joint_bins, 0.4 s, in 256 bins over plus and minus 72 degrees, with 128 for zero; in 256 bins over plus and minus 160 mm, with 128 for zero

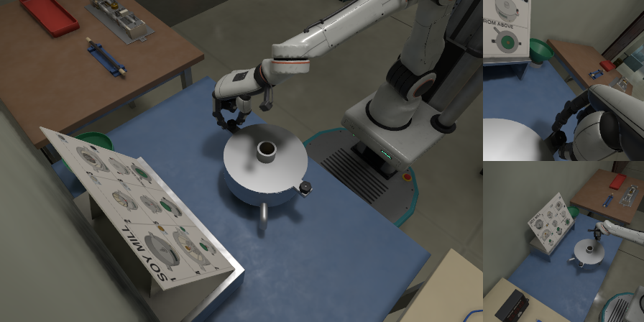R joints 13 11 100 -52 56 53, 639 -216 161, 0 0 -100, 50 -87 0, 2, tips 5 50 177, 38 83 178, 9 64 99, -14 58 88, -31 57 79. Torso joints 344. Base. Camera 1032 284 888, -37 -42 -83, -78 62 4

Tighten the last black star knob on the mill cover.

128 128 128 128 128 128 0 133 127 126 124 129 128 128 128 128 128 128 128 128 128 128 128 128 128 128
